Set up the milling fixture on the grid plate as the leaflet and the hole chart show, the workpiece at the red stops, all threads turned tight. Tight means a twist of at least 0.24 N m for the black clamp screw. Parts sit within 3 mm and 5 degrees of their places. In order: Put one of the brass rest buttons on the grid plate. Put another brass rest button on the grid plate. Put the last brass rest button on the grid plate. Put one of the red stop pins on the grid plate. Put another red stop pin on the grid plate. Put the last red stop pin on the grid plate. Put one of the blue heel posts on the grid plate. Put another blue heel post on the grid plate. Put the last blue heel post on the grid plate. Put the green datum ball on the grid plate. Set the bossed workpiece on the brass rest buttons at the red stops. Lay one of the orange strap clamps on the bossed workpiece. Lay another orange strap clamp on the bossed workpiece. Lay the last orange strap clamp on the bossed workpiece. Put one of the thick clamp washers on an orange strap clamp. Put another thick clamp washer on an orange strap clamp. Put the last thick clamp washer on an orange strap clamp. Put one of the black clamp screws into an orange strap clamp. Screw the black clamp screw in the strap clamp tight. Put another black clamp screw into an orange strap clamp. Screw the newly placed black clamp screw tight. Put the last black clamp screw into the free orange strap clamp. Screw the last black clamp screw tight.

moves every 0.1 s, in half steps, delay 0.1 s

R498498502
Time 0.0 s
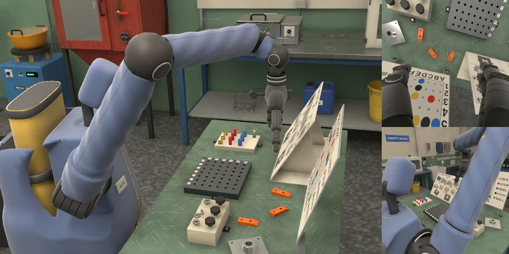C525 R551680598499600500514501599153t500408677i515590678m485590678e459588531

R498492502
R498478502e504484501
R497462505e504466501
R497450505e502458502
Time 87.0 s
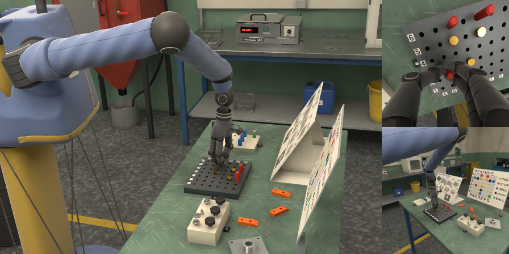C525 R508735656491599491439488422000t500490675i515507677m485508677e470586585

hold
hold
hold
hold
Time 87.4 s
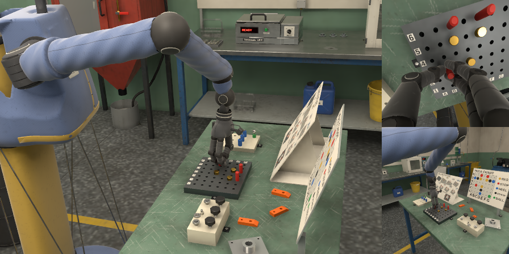C525 R508735656491599492439488422000t500490675i515507677m485508677e470586585

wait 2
R498500502498500500500
R501504504494500501500
R501504504494500503500
R498504502
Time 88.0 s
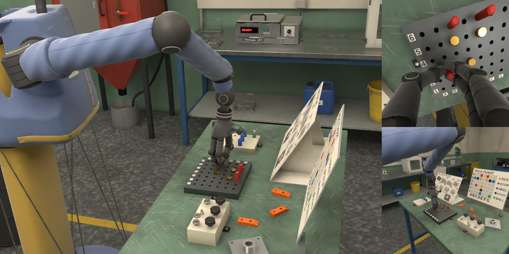C525 R508735656490599489439485422000t500492675i515507677m485509677e471586588

R498498500502500498500
hold
hold
hold
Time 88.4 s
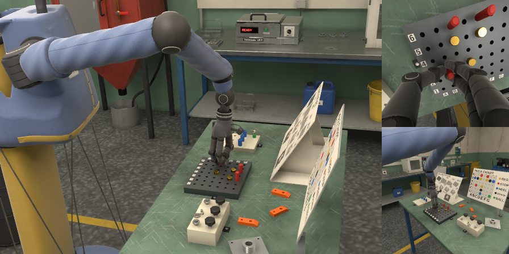C525 R508735656491599490439487422000t500491675i515507677m485509677e470586587

hold
hold
R496490499
R496482499
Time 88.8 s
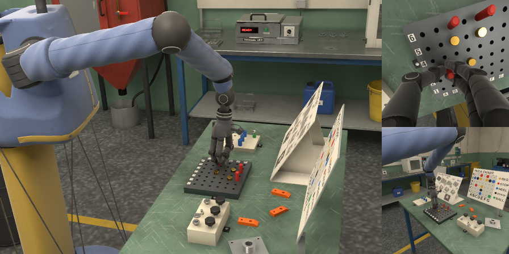C525 R508735656491599490439487422000t500491675i515507677m485509677e470586587

R498478500
R498480502
hold
hold
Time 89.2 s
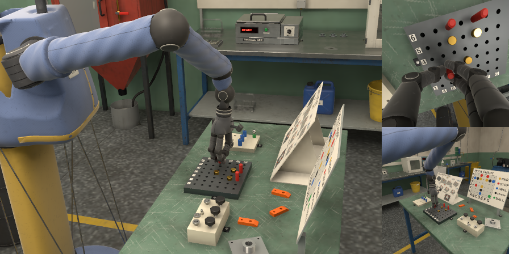C525 R508731655491599490439487422000t500491675i515507677m485509677e469584586

hold
hold
R498496502
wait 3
R500500502
R501502504502500500500
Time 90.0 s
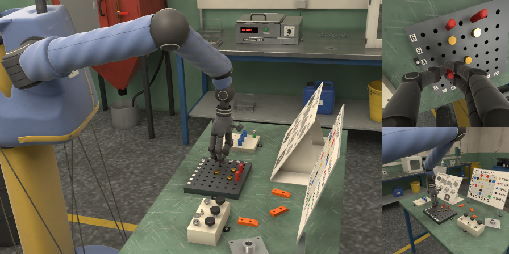C525 R508731656491599490439487422000t500491675i515507677m485509677e470584586

R501506504
R498508502
R498508502
R498508502
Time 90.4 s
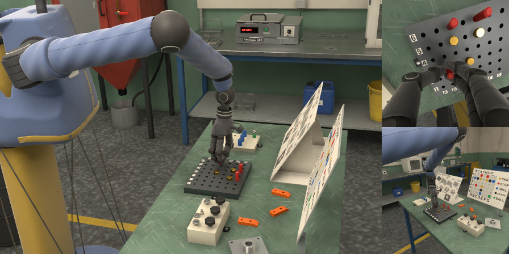C525 R508733656491599491439487422000t500491675i515507677m485508677e470585586

R498508502
R498510502
R498506502t500499500i500499500m500498500
R498496500t500499501
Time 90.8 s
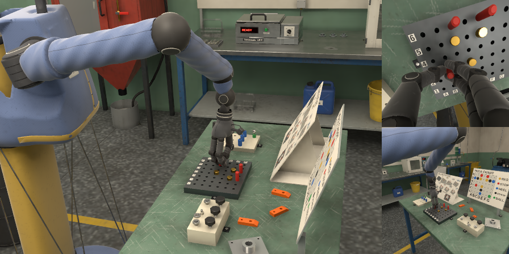C525 R508735656491599491439487422000t500491675i515507678m485509677e470587586

hold
R498498502t500501500
Ri500498499m500498499
hold
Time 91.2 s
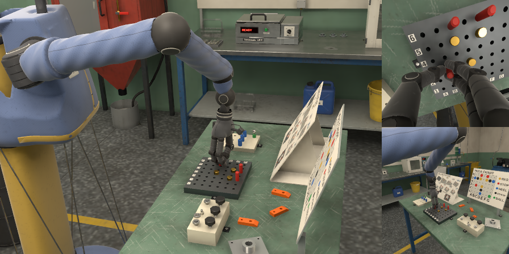C525 R508735656491599491439487422000t500491675i515507678m485508678e470587586

hold
hold
Rt500498501i500502500m500501500
Rt500493501i500507500m500506500
Rt500490501i500510500m500509500
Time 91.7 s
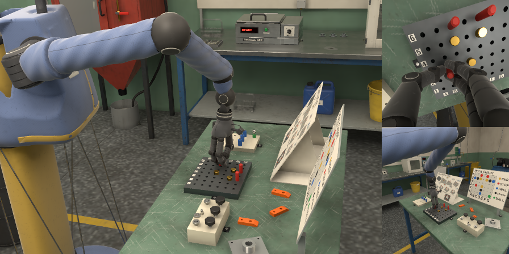C525 R508735656491599491439487422000t500490675i515508678m485509678e470587586

Rt500490501i500510500m500509500
Rt500491502i500510501m500509501
Rt500492502i500509501m500507501
Rt500492502i500504501m500503501
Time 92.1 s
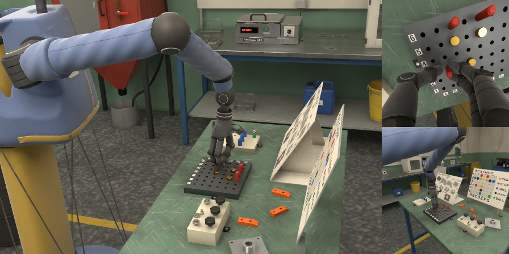C525 R508734656491599491439487422013t500483675i515519678m485519678e470587586

R498498502t500493502i500499500m500499500
R499488504
R499476504t500495502m500498500
R498464502500502500500t500501500
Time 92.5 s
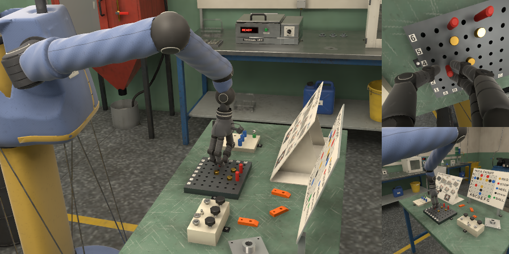C525 R508733656491599491439487422020t500476677i515519678m485519678e470586585

R499456506500504500500t500500499i500502500m500503500
R510446527500510498500t500501499
R522448551502518498500
R536466573502524498500i500501500
